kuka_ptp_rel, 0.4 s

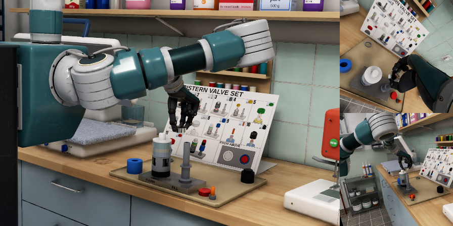R joints 112 42 -110 125 -118 73 -90, 500 -65 189, 1 0 -100, 100 -1 1, 31, tips 15 23 124, 24 68 126, 7 70 125, -10 42 56, -22 42 51. Torso joints 759. Base. Camera -618 -880 469, 78 60 -17, 61 -79 4

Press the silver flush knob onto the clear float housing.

PTP_REL {A1 0.14, A2 -8.46, A3 1.25, A4 -1.13, A5 1.39, A6 2.65, A7 6.58}
GRIP(15.7)
